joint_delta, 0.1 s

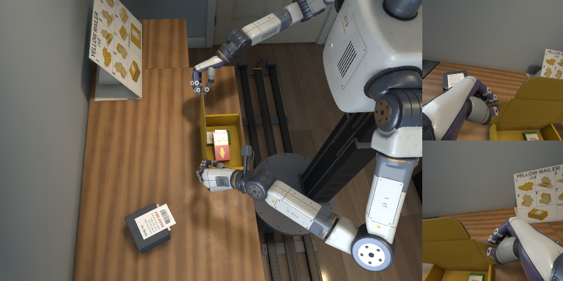R joints -4 37 -23 112 32 -33 61, 488 -145 192, 18 72 -67, 97 -23 1, 0, tips 15 37 125, 21 51 125, 4 53 125, -13 54 122, -28 50 110. L joints 4 47 -38 112 20 -28 83, 488 137 191, 17 -72 -67, -97 -23 0, 0, tips 15 -38 124, 21 -50 125, 4 -52 125, -12 -54 121, -28 -49 109. Torso joints 880. Camera 568 620 1256, -8 -47 -88, -100 8 5

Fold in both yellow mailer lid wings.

R402335583559262424599501t501514495i499492497m500497499r501496498l500498500 L375358609559290378584500t501487495i499506497m500504498r500502500l500500500
